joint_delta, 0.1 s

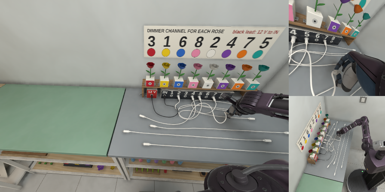R joints 46 115 -77 114 54 -48 102, 284 -558 86, 13 10 -99, 28 -96 -6, 0, tips 4 30 90, 16 44 93, 6 38 52, -8 36 46, -18 36 42. Torso joints 636. Base. Camera 126 -36 543, 67 -29 -68, -39 -92 0

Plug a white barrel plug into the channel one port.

R480490475473456561431500t510518491i503483487m500500499r500500500l500500500 B500500500
